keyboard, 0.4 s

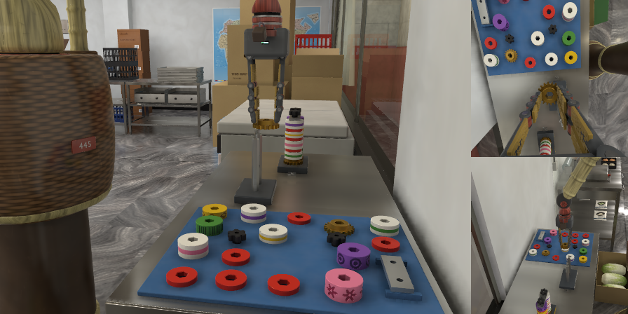R 68 137 934, 1 100 0, -98 1 22, 34. Base. Camera 361, 0 25 97, 100 0 0

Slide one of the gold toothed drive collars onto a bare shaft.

> a7 r1 w87 q2 x34
